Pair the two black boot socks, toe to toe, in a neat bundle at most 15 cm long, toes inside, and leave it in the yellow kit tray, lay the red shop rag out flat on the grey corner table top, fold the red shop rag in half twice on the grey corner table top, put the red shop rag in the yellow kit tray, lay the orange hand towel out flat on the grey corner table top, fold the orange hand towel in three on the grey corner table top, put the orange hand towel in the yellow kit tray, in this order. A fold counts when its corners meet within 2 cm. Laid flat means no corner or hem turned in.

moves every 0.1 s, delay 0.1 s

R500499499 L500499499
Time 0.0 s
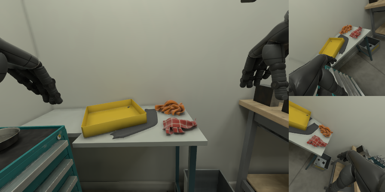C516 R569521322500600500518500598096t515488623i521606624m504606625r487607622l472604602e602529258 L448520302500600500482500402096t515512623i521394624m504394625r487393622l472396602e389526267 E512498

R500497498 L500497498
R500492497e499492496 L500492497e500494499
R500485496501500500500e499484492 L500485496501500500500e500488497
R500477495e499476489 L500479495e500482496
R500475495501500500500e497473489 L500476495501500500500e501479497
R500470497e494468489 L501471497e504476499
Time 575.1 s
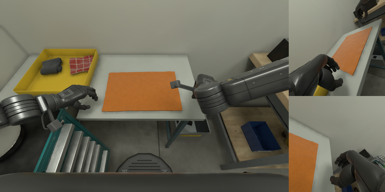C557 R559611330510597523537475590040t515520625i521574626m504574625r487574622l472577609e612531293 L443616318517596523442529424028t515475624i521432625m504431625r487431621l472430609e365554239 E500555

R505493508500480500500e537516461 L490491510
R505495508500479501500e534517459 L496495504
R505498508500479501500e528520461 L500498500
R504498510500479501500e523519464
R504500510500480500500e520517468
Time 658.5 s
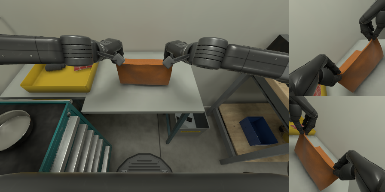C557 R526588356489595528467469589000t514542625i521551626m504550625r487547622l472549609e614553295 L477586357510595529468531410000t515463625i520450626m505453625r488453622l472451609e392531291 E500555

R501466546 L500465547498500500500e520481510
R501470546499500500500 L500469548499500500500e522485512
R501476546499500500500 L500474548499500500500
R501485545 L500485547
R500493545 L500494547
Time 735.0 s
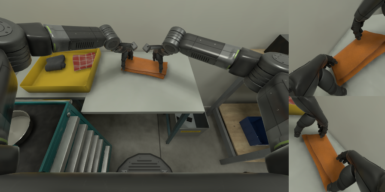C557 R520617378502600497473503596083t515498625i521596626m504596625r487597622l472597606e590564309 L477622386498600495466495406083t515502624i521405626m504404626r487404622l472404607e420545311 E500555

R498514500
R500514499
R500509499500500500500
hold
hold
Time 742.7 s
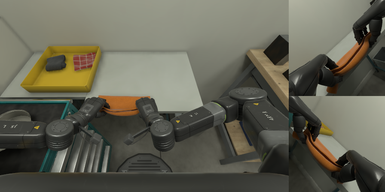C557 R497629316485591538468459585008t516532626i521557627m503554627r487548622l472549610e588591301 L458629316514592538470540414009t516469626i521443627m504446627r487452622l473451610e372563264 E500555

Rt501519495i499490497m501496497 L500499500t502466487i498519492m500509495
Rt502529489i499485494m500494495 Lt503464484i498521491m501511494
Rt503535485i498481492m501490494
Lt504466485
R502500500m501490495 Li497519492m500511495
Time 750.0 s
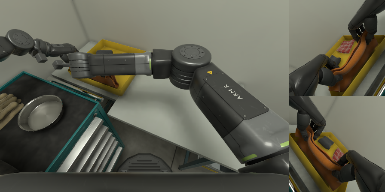C557 R455612353501598517506483598003t516537625i518556626m504554626r487547622l472549610e533563312 L419612369512598512432517429004t518465626i523446627m504448626r487453622l473451609e377548275 E500555

R508521512498500500500 L507520512499500502500
R508518514498500500500 L507517514499500502500
R508515513 L506513513
R507510510 L506509510499500501500
R505505506499500500500 L504505505
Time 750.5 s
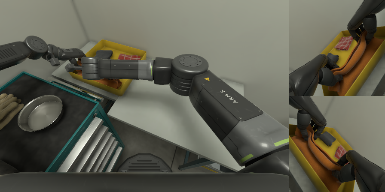C557 R458620358501599515506485599003t516537625i518556626m504554626r487547622l472549610e534568311 L421620374510599511432515429004t518465626i523446627m504448626r487453622l473451609e381552281 E500555

R503502502
hold
L500498499
hold
R502497499 L500497499
R502494499 L501494499
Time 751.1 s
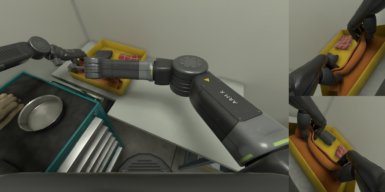C557 R458621360501599514506486599003t516537625i518556626m504554626r487547622l472549610e534568311 L422621376510599510432514429004t518465626i523446627m504448626r487453622l473451609e383553284 E500555

R502490500 L501489500
R502486500 L501485500
R502484501 L501483501
R503484503 L502483503499499501500
R504486504499500500500 L502485504
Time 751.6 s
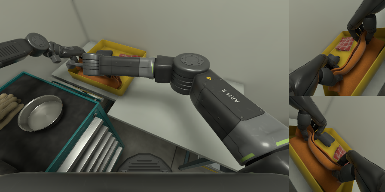C557 R458617360501599514506486599003t516537625i518556626m504554626r487547622l472549610e535567311 L422617376510599510432514429004t518465626i523446627m504448626r487453622l473451609e382551283 E500555

R504489504 L503488504499500502500
R504493503499500501500 L502492503
hold
hold
hold
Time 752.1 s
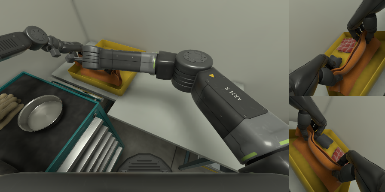C557 R459613362500599513506487599003t517536625i518556626m504554626r487547622l472549610e536565312 L423613378508599509432512428004t518466626i523446627m504448626r487453622l473451609e384549285 E500555

R500497495 L498496495
R498495491501500500500 L497494490501500499500
R495492485502500500500e494493500 L494491484502500498500e487496484
R493491481503500499500e493494499 L492490481502500498500
R493493479503500499500e492496498 L491492480502500498500
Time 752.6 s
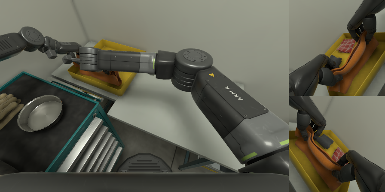C557 R458611359500599514506486599003t516537625i518556626m504554626r487547622l472549610e535564312 L421611374510599510432515428004t518466626i523446626m504448626r487453622l473451609e381548282 E500555

R494497480 L492497481
R496503486501500500500 L495503485501500499500
R498508491 L497507491
R501510499 L500509498
R504510504 L503509504
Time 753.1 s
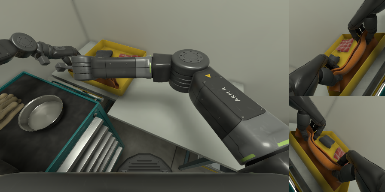C557 R455612353501599517506483598003t517537625i518556626m504554626r487547622l472549610e533564312 L419612369512599512432517429004t518465626i523446627m504448626r487453622l473451609e377548275 E500555

R507509509 L506508508500500501500
R508508511499500500500 L506506511499500501500
R507507513498500501500 L507505512
R508507513 L506507512499500501500
R508508513498500500500 L506508512499500502500
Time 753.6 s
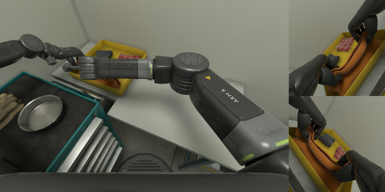C557 R457617357501599516506484599003t517537625i518556626m504554626r487547622l472549610e534566311 L421617373511599511432516429004t518465626i523446627m504448626r487453622l473451609e380550279 E500555

R507508512 L506507512
R506507510 L506505510
R505505507 L504504507
R504502504
R503500501 L501500500
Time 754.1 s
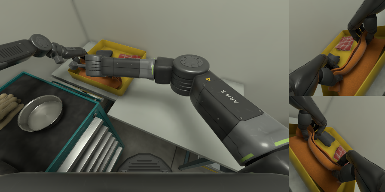C557 R459620362501599514505486599003t517537625i518556626m504554626r487547622l472549610e535568311 L423620378510599510432514428004t518465626i523446627m504448626r487453622l473451609e384553285 E500555

hold
hold
R504501502499501500500 L502500502499500501500
R505503505 L503502504
R506506508498500500500 L505505508
R506508510 L505507510499500501500
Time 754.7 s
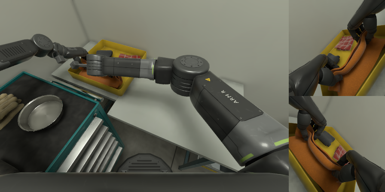C557 R460621363501599514506486599003t517537625i518556626m504554626r487547622l472549610e535569311 L424621379510599510432514428004t518466626i523446627m504448626r487453622l473451609e385553287 E500555

R507508511498500501500 L506507511499500502500
R507507510 L505506509499500502500
R506505508 L505504507
R505504505499500500500 L503503505499500501500
hold
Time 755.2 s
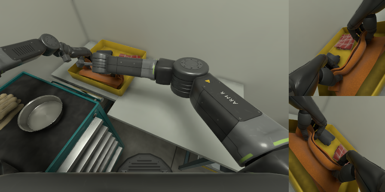C557 R462625368500599512506488599003t517536625i518556626m504554626r487547622l472549610e535570311 L426625384508599508431511428004t518466626i523446626m504448626r487453622l473451609e391556292 E500555

L501500500
R502499500
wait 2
Rt502527488i502484494m500492496r500502500l500502500 Lt500470487i497516493m501507496r500498500l499498500
Rt500511495i502496497m500503498r500506499l498509501 Lt499486494i498502498m500496498r500493500l498490501
Rt498493499i502514501m500511500r499517500l498521501 Lt497506498i498487500m500487499r499483500l498482501
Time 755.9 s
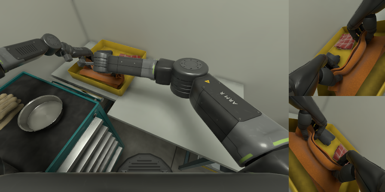C557 R462625369501599511506489599004t517536625i520556626m503554626r487548622l472550609e535570311 L426625385508599507431510428004t518466626i523445626m504447626r487451622l472450609e391556293 E500555

Rt497486500i501512499m501516500r500518500l500522500 Lt497513499i499485499m500483500r500482500l500479500
Rt497483500i501514499m501515499r501513500l501515499 Lt497515499i498486498m500485500r501488500l501486499
Ri500507498m500508499r501509499l502506499 Lt498511500i499492499r501491499l501492499
Rt500496500i500503500r500506500l501503499 Lt500503500i499497500m500498500r501494500
Rt500501500 Ll501498500
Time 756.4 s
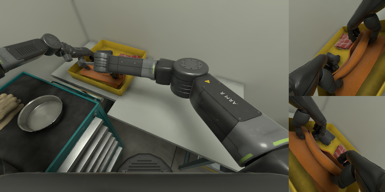C557 R462625369501599511506489599037t515520624i521572625m504572625r488570621l472573609e535570311 L426625385507599507431510428037t515480624i521427625m504427625r488430622l472427609e391556293 E500555

Rr500502500l500501500 Lt500498500i500501500r500498500
Ri500499500
Lt500499500
hold
hold
hold
hold
hold
hold
hold
R502499499 L502498499
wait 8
R502497500501500500500t500495500i500505500m500505500r500505500l500505500e498496501 L502497500502500499500t500505500i500495500m500495500r500495500l500495500
R502496502503500500500 L503496502503500498500
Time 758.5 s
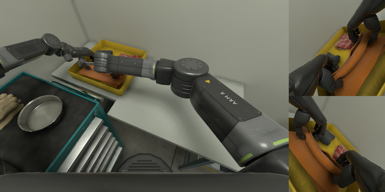C557 R463625369501599511506489599035t515522624i521572625m504572625r487572621l472574609e536571311 L426625385507599507431510428034t515478624i521428625m504428625r488428622l473426610e391556293 E500555

R503495506506500500500 L505495504504500496500
R504494507508500500500e501504499 L507494506505500495500e500505501
R505493508509500499500e502506499 L507493507506500494500
R505493508508500499500e502506499 L507493508506500495500
R506493508508500500500 L505492508506500495500
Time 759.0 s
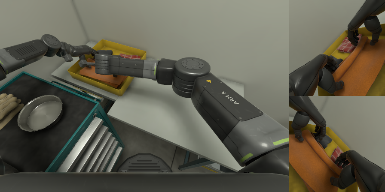C557 R464623373502598521506479598044t514518624i521576626m504577625r487577621l472579609e537570311 L428623388515598515432521429044t515482624i521423625m504424625r488423622l473421610e391558293 E500555

R506493508507500500500 L505492508506500495500
R506494508507500500500 L505493509505500495500
R506495509506500499500e501505499 L505495509505500496500e506515502
R505497508505500500500e500508498 L505497508504500497500e506515502
R504498506504500500500e500509497 L503498505503499498500e504513501
